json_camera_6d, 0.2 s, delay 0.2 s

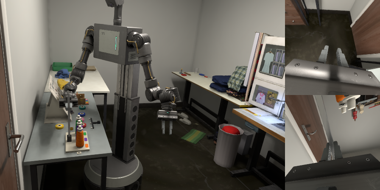R -438 80 1294, 31 32 -89, 95 -2 32, 11. L 137 208 1217, -5 93 -37, -100 -8 -6, 28. Base. Camera 750, 9 -95 -31
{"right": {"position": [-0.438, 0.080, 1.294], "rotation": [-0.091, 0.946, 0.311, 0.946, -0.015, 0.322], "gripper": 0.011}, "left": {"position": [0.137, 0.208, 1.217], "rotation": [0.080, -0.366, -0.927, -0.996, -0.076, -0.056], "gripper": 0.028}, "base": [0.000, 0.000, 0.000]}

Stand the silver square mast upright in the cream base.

{"right": {"position": [-0.440, 0.103, 1.302], "rotation": [-0.091, 0.946, 0.310, 0.946, -0.015, 0.324], "gripper": 0.006}, "left": {"position": [0.137, 0.208, 1.218], "rotation": [0.080, -0.366, -0.927, -0.996, -0.075, -0.056], "gripper": 0.028}, "base": [0.000, 0.000, 0.000]}
